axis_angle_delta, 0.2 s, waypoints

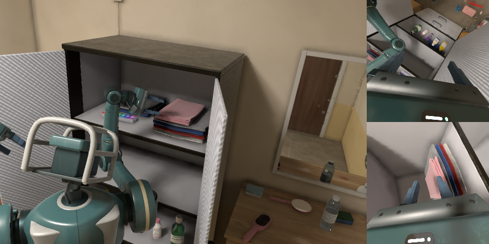R 363 -374 1341, 3 -94 -33, -14 32 -94, 44. L 363 187 1212, 11 -62 -78, 61 66 -44, 110. Camera -732 6 1799, 83 -38 -41, -38 -92 8

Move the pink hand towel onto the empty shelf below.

right position: 0.6 -1.0 -1.0; rotation: 0.42 -0.87 0.25 7.9
left position: 0.0 0.0 0.0
